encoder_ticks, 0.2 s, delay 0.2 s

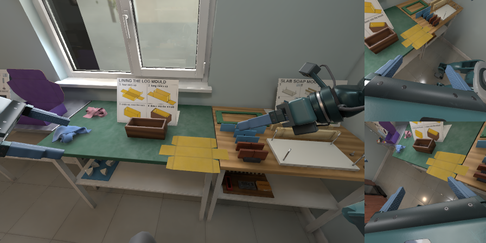R joints 73 107 -56 139 -68 49 19, 356 -278 1187, 58 49 -65, 36 -87 -33, 110. L joints 52 62 -25 115 -69 81 -29, 418 194 1194, 19 -72 -66, -97 -24 -2, 110. Torso joints 469. Base. Camera 112 -22 1412, 78 -19 -59, -24 -97 0
2880,3264,1411,3629,1275,2604,2260,110,2641,2754,1759,3358,1260,2975,1722,110,469,0,0,2048

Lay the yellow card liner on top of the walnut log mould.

2879,3262,1413,3629,1272,2606,2264,110,2640,2754,1760,3356,1261,2975,1719,110,469,52,37,2005
